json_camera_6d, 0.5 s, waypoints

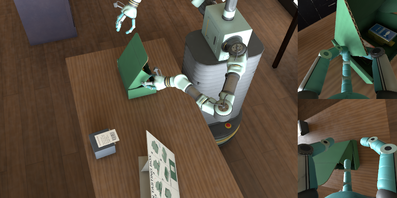R -165 -420 1963, -46 81 36, 32 -23 92, 65, tips 0 -40 147, 35 20 146, -35 21 146. L -30 -96 1908, -85 1 52, 17 -94 28, 4, tips 0 17 146, 5 -3 145, -5 -5 146. Base. Camera 1586, 1 -61 -80
{"right": {"position": [-0.165, -0.420, 1.963], "rotation": [-0.832, -0.533, 0.155, 0.318, -0.228, 0.920], "gripper": 0.065, "thumb": [0.000, -0.040, 0.147], "index": [0.035, 0.020, 0.146], "middle": [-0.035, 0.021, 0.146]}, "left": {"position": [-0.030, -0.096, 1.908], "rotation": [-0.497, -0.328, -0.803, 0.167, -0.945, 0.282], "gripper": 0.004, "thumb": [0.000, 0.017, 0.146], "index": [0.005, -0.003, 0.145], "middle": [-0.005, -0.005, 0.146]}, "base": [0.000, 0.000, 0.000]}

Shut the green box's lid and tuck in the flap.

{"right": {"position": [-0.157, -0.401, 1.919], "rotation": [-0.561, -0.695, 0.450, 0.671, -0.063, 0.739], "gripper": 0.065, "thumb": [0.000, -0.040, 0.147], "index": [0.035, 0.020, 0.146], "middle": [-0.035, 0.021, 0.146]}, "left": {"position": [-0.029, -0.095, 1.912], "rotation": [-0.510, -0.325, -0.796, 0.182, -0.946, 0.269], "gripper": 0.012, "thumb": [0.000, -0.001, 0.137], "index": [-0.019, 0.010, 0.127], "middle": [0.017, 0.010, 0.128]}, "base": [0.000, 0.000, 0.000]}
